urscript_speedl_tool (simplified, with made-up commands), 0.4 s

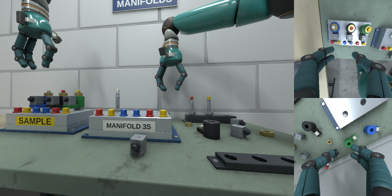R 93 -44 393, -1 100 0, -84 -1 55, 38, tips 0 -28 145, 12 27 146, -12 27 147. L -357 -113 318, 1 100 1, 99 -1 -10, 44, tips 0 32 146, 12 -30 147, -12 -30 147. Base. Head 6 0. Camera 105, 0 0 100, 100 0 0

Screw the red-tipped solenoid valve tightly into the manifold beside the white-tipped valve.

right: speedl(in_tool([-0.155, -0.135, 0.038, 0.01, 0.00, -1.84]), a=5)
right: rq_move(178)
right: set_thumb([0.000, 0.000, 0.000])
right: set_index([0.000, 0.000, 0.000])
right: set_middle([0.000, 0.000, 0.000])
left: speedl(in_tool([0.000, 0.000, 0.000, 0.00, 0.00, 0.00]), a=5)
left: rq_move(164)
left: set_thumb([0.000, 0.000, 0.000])
left: set_index([0.000, 0.000, 0.000])
left: set_middle([0.000, 0.000, 0.000])
set_base([0.000, 0.000, 0.000])
set_head([0.00, 0.00])
